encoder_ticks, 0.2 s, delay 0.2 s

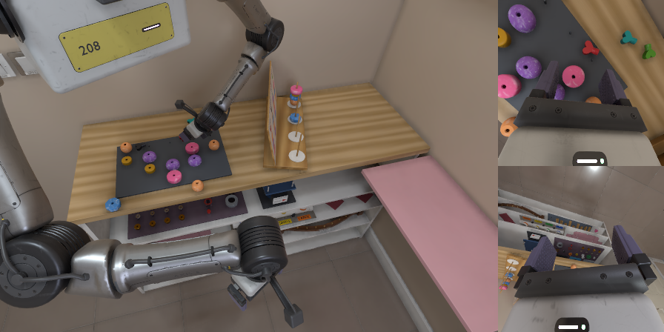R joints 43 14 -63 82 44 -93 55, 506 -43 1082, 0 0 -100, 0 -100 0, 94. L joints -13 48 -76 111 44 -66 74, -92 197 944, -65 -15 -74, -23 97 0, 67. Torso joints 662. Base. Camera 630 -195 1679, -46 45 -76, 69 73 1
2538,2208,1333,2982,2544,989,2677,94,1901,2598,1181,3314,2552,1297,2885,67,662,0,0,2048

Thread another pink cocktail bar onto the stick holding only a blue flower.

2538,2209,1332,2982,2544,989,2677,94,1901,2568,1176,3278,2543,1301,2879,67,663,0,0,2048
